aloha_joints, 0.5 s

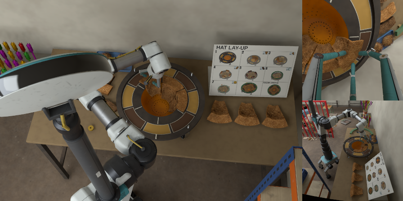R joints 99 -5 90 111 -72 -88 -89, 410 -570 155, 37 -11 -92, 88 -28 39, 46, tips 0 -31 199, 24 15 199, -24 16 199. Torso joints 311. Base. Camera -358 68 1748, 37 -30 -88, -67 -75 -2
[1.734, -0.087, 1.564, 1.940, -1.263, -1.544, -1.550, 0.26, 0.000, -0.031, 0.199, 0.024, 0.015, 0.199, -0.024, 0.016, 0.199, 0.311, 0.000, 0.000, 0.000]

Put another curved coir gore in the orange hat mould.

[1.702, -0.095, 1.592, 1.952, -1.227, -1.524, -1.562, 0.18, 0.000, -0.026, 0.198, 0.021, 0.012, 0.198, -0.021, 0.013, 0.198, 0.311, 0.000, 0.000, 0.000]
